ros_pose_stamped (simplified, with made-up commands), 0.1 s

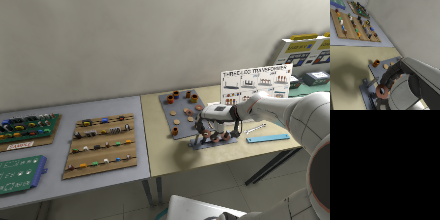R 477 66 102, 0 0 -100, 52 86 0, 41, tips 21 33 177, 34 95 178, 9 95 178, -14 60 81, -31 59 73. Base. Camera 19 174 711, 67 15 -73, 22 -98 0
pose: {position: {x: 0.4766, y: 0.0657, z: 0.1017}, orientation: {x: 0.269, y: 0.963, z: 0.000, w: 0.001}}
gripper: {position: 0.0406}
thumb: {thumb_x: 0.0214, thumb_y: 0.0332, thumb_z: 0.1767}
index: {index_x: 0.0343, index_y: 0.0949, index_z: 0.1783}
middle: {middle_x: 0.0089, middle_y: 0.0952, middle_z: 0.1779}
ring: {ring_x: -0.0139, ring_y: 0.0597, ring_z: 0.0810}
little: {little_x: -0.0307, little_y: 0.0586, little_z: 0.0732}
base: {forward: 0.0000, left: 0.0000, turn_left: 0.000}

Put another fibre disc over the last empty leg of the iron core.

pose: {position: {x: 0.4762, y: 0.0649, z: 0.0962}, orientation: {x: 0.268, y: 0.963, z: 0.000, w: 0.001}}
gripper: {position: 0.0261}
thumb: {thumb_x: 0.0222, thumb_y: 0.0410, thumb_z: 0.1748}
index: {index_x: 0.0337, index_y: 0.0907, index_z: 0.1774}
middle: {middle_x: 0.0088, middle_y: 0.0919, middle_z: 0.1769}
ring: {ring_x: -0.0141, ring_y: 0.0601, ring_z: 0.0809}
little: {little_x: -0.0301, little_y: 0.0586, little_z: 0.0731}
base: {forward: -0.0001, left: 0.0000, turn_left: 0.000}
